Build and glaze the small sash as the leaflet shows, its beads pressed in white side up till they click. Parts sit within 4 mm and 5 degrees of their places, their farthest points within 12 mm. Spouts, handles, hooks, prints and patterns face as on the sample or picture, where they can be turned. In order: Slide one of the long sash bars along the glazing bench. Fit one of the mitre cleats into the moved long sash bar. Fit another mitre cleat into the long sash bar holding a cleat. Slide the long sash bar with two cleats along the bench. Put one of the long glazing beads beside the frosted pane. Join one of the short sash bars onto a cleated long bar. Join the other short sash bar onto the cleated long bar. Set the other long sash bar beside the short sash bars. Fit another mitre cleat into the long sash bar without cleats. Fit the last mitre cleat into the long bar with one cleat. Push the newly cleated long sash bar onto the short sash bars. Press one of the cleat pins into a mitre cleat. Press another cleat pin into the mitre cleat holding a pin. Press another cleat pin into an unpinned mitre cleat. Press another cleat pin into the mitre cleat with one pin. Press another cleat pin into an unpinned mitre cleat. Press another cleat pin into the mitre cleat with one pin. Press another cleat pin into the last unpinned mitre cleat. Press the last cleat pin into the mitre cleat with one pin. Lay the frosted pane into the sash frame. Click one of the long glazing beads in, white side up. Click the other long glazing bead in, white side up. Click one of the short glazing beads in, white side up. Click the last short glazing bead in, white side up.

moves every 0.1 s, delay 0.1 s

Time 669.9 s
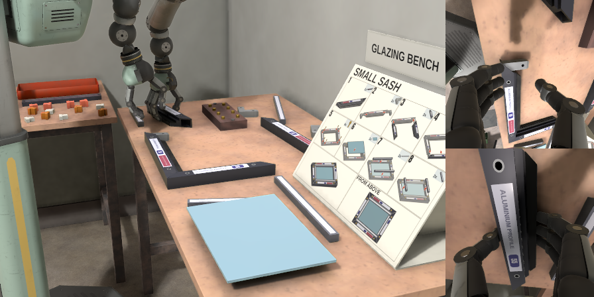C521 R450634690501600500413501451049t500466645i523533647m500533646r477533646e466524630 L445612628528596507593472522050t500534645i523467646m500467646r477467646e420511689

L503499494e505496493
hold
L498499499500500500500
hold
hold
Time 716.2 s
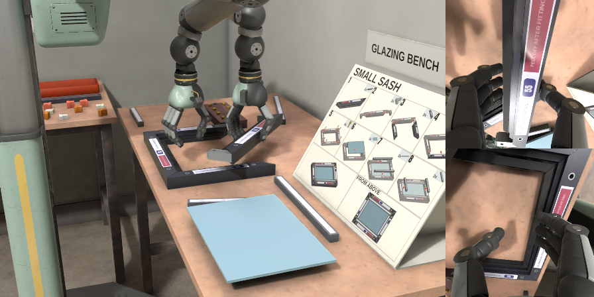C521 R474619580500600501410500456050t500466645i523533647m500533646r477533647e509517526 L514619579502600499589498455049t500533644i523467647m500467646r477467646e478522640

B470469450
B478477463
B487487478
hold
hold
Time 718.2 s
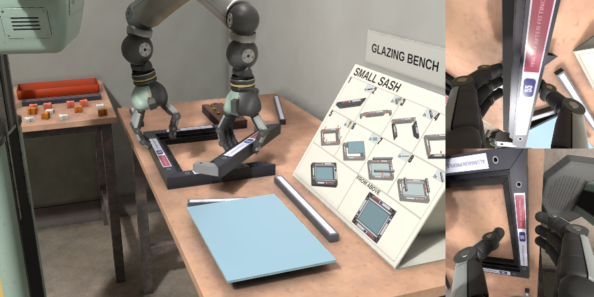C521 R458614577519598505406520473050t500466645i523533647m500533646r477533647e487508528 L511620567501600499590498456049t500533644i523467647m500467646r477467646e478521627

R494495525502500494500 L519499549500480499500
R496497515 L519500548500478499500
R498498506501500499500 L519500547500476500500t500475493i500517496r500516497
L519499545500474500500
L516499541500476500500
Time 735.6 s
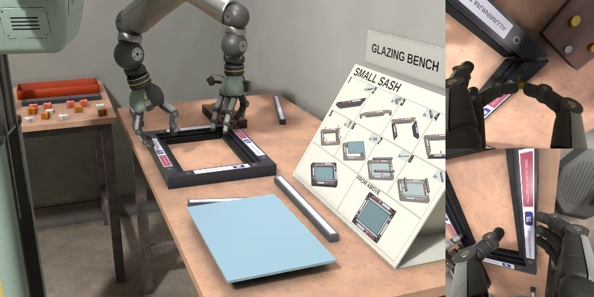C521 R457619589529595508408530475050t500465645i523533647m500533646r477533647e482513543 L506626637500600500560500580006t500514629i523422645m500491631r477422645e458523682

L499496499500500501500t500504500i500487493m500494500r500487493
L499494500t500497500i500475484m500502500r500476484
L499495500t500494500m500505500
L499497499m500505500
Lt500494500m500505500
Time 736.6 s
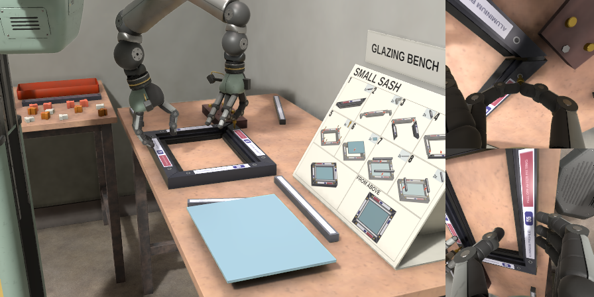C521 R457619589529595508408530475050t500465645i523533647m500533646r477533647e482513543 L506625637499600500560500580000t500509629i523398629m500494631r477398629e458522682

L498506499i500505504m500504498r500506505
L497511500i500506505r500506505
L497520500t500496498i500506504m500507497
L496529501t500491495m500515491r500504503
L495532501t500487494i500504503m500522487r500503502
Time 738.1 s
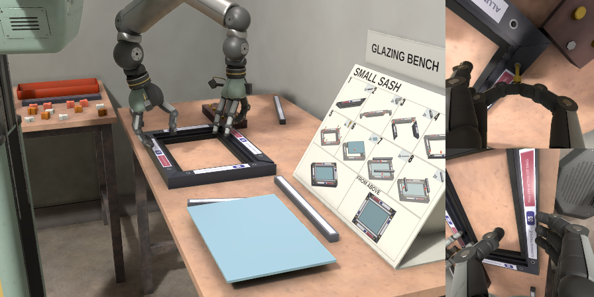C521 R457619589529595508408530475050t500466645i523533647m500533646r477533647e482513543 L508628637501600500560499580000t500507628i523421645m500496629r477418644e458524681

L492494503501500501500t500510501i500483489m500491500r500485490
L492493502501500501500t500516503i500482489m500483502r500485490
L493494501t500514503i500484489m500484503r500490492
L496496500t500508501i500490492m500490502r500491493
Lr500496496
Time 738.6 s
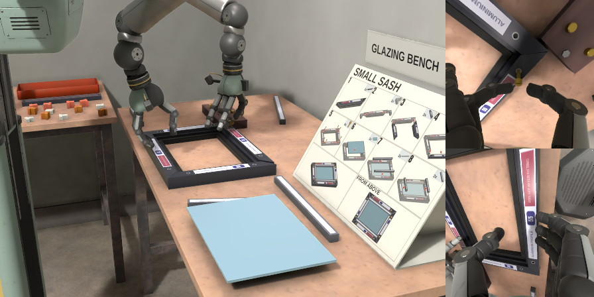C521 R457619589529595508408530475050t500466645i523533647m500533646r477533647e482513543 L505626638500600501560500580021t500520629i523401632m500481630r477403634e457523683

Lt500500499m500499500r500496497
Lm500501500r500496496
L498501498t500499500
L497506497
L497508497t500498501m500502500
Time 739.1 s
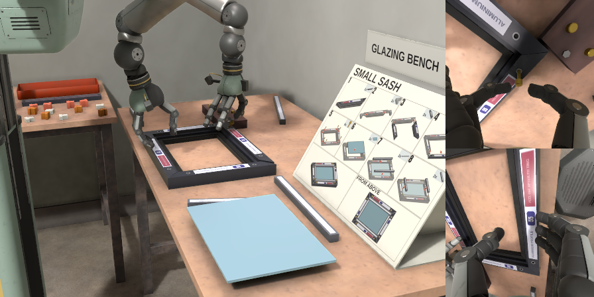C521 R457619589529595508408530475050t500465645i523533647m500533646r477533647e482513543 L505626638500600501560500580023t500521628i523398629m500480631r477399630e457523684

L498505498t500496500m500505500
L499501498499500500500t500496500m500505500
Lt500496500m500505500
L499499499500500500500t500497500m500505500
Lt500497500m500505500
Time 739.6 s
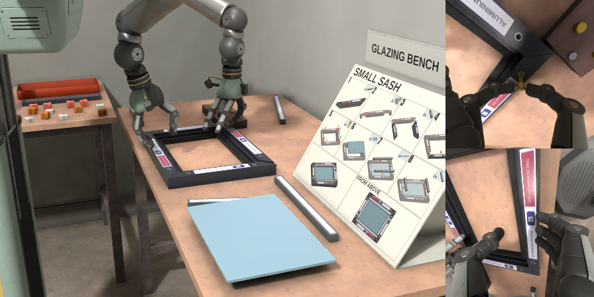C521 R457619589529595508408530475050t500465645i523533647m500533646r477533647e482513543 L504629637499600500560501580013t500517629i523398629m500486631r477398629e457525683

Lt500497500m500505500
Lt500496500m500505500
L499499500t500496500m500505500
L497498501t500495500m500501500
L496498501t500499498i500501501m500504497r500501501
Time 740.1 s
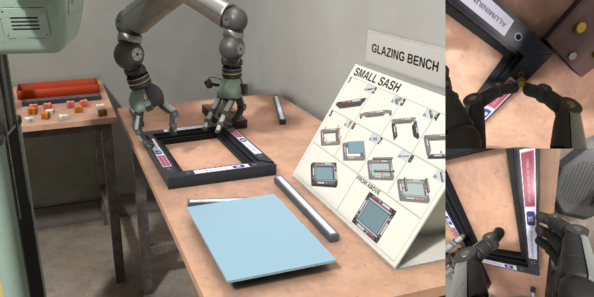C521 R457619589529595508408530475050t500465645i523533647m500533646r477533647e482513543 L504628638499600500560500580005t500513630i523398629m500491632r477398629e457524683

L495498501t500496496i500503503m500509493r500504503
L496497501t500495495i500506505m500512492r500506505
L496497502t500495497i500506505m500508496r500506505
L496498501t500498500i500506505m500502501r500506505
L496499501t500498499i500506505m500502500r500507505
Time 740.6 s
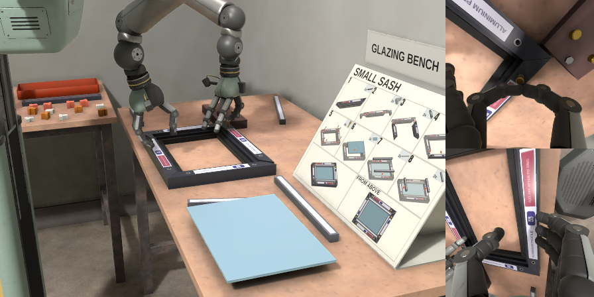C521 R457619589529595508408530475050t500465645i523533647m500533646r477533647e482513543 L502628639499600500560500580000t500511628i523404634m500497628r477404635e456524685

L496499501t500497499i500507505m500503499r500507504
Lt500496498i500507504m500505498r500507504
Li500507504m500504498r500507504
Li500507504m500505498r500506503
Lt500495497i500507504m500505497r500505503
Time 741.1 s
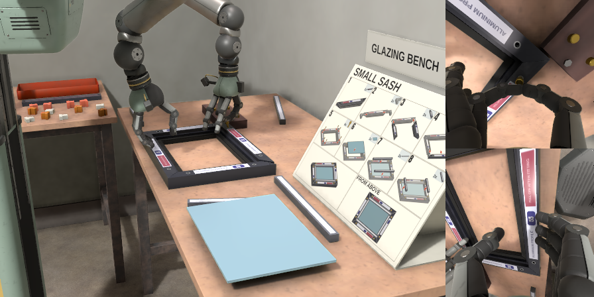C521 R457619589529595508408530475050t500466645i523533647m500533646r477533647e482513543 L502627639499600500560500580000t500511628i523413640m500498628r477414640e455524686

L498499499t500492495i500506503m500510493r500504502
L495497500501500499500t500489493m500514490r500503502
L494496500t500492495i500504502m500511493r500504502
L496497499500500499500t500493497i500504502m500509496r500504502
L498502499t500492496i500503501m500511494
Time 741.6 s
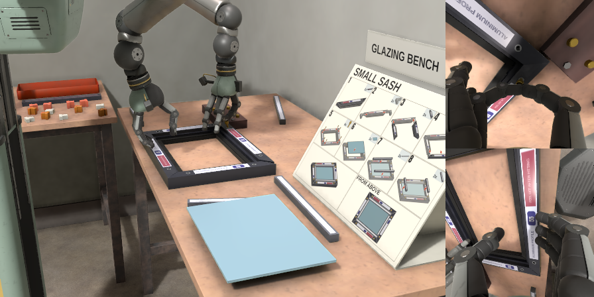C521 R457619589529595508408530475050t500465645i523533647m500533646r477533647e482513543 L500627640500600501560499580000t500510627i523421644m500498628r477420644e454524687

L499506499t500490495m500514492r500502501
L499505499t500489494m500516489
L499498499
Li500499500
Lt500490494
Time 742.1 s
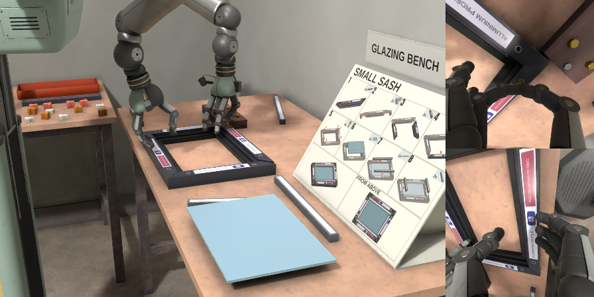C521 R457619589529595508408530475050t500465645i523533647m500533646r477533647e482513543 L500627640501600500560499580000t500509627i523423645m500497629r477422645e454524687

Lm500515489
Lt500491494
L500507499t500495496i500506502m500509493r500506503
L501519499t500500499i500507503m500503498r500507503
L500526500t500503502i500506502m500498502
L497526501t500498501i500494498m500506499r500494497
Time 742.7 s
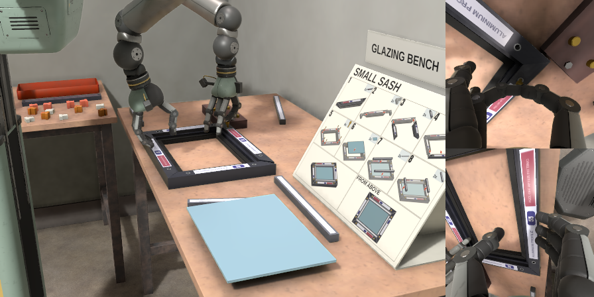C521 R457619589529595508408530475050t500466645i523533647m500533646r477533647e482513543 L501629639501600500560499580000t500509625i523426647m500497626r477426647e454525686

L498522503t500492498i500490496m500514494r500490496
L502518503t500489497i500493497m500518491r500492497
L500517505i500499499r500498499
L495517506501500500500t500488498r500502501
L490517505i500501501m500519492
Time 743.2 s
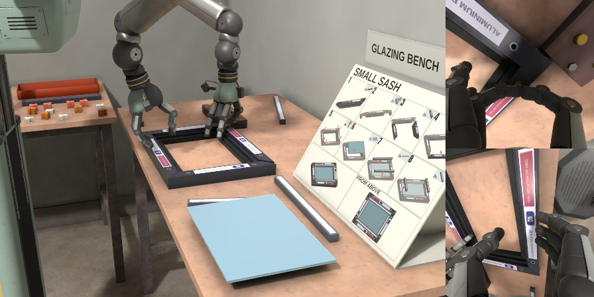C521 R456619589529595508408530475050t500465645i523533647m500533646r477533647e482514543 L502632640501600500560499580000t500509622i523420644m500496624r477420644e455527685

L487517502i500501501
L487518498r500501500
L489518494t500487497i500501500m500520491r500501500
L493518493
L499518495t500489498i500502501m500517493r500503501
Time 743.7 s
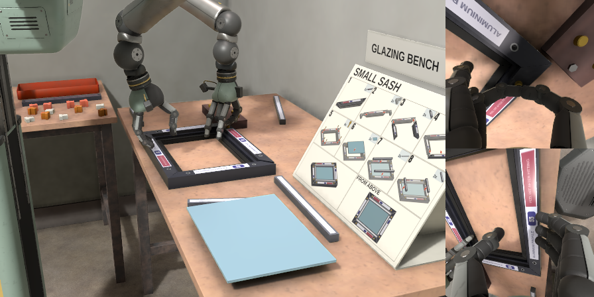C521 R457619589529595508408530475050t500465645i523533647m500533646r477533647e482514543 L501632640502600500560498580000t500510623i523422645m500497624r477422645e454527686

L500518498t500493500i500507503m500512497r500507503
L497518502t500496502m500507500r500507503
L495511503t500498502i500502501m500504501r500502501
L497497502t500504504i500487494m500495504r500487494
L498488501t500511505i500480490m500485506r500475486
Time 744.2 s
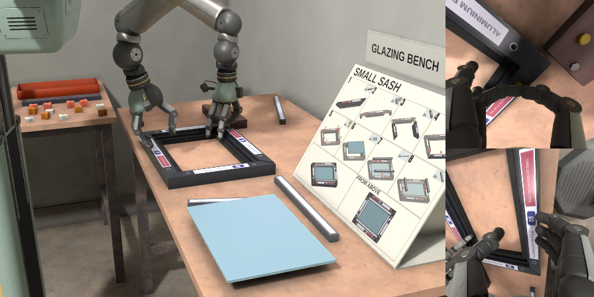C521 R457619589529595508408530475050t500466645i523533647m500533646r477533647e482514542 L501632639502600500560499580000t500510624i523428648m500497625r477428648e454527685

L498485500t500512503i500474483m500483504
L497485498r500483489
L497489498t500504501m500494501r500489492
L499493498i500495496m500499500
hold
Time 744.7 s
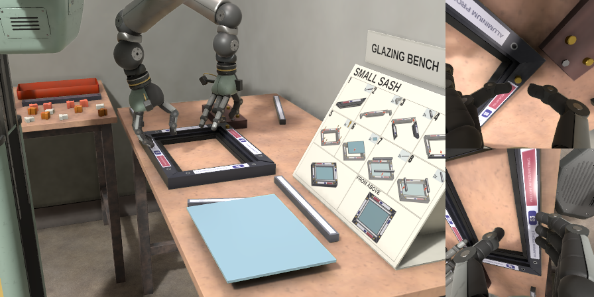C521 R457619589529595508408530475050t500465645i523533647m500533646r477533647e482513543 L501626640501600501560499580023t500521629i523400631m500480631r477400631e454524687

hold
Lt500499500m500501500
hold
R502500497500497500500 Lm500501500
R508500493500491500500 Lt500499500m500501500
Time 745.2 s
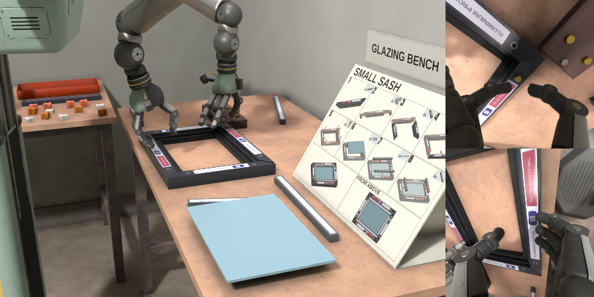C521 R457619589529595508408530475050t500466645i523533647m500533646r477533647e482513543 L501625639501600501560499580022t500521629i523398629m500481630r477398629e454524687

R519500487500482500500
R529500482500473500500
R534501479501468500500
R536501478501466500500e507484432
R536501478500465500500 Le503496498
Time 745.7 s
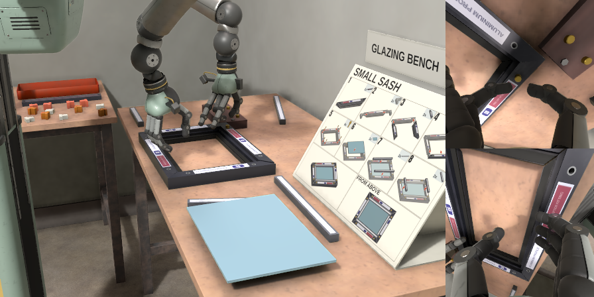C521 R469620583524595518424530442050t500465645i523533647m500533646r477533647e488509521 L501625639501600501560499580020t500520629i523398629m500482630r477398629e454524687

R536500480500464500500e497493442
R537500479500463500500e494500445
R538501478500464500500e493508455 L499500500
R538501479500465500500e493509467 Le502499498
R536501480501465500500e495507480
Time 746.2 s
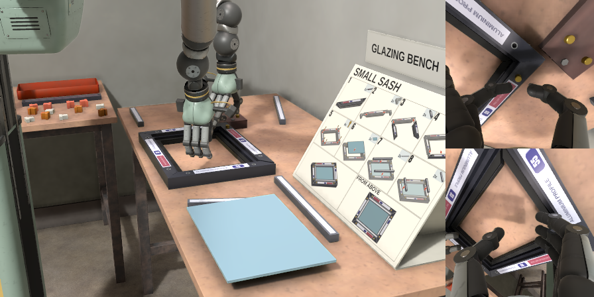C521 R489620571507596528476529407050t500466645i523533647m500533646r477533647e487506491 L501625639501600501560499580020t500520629i523398629m500482630r477398629e454522687

R532501482501468499500
R526500485500474499500
R519500489500481500500
R513499493500487500500e502500505
R506499496500493499500e501503502
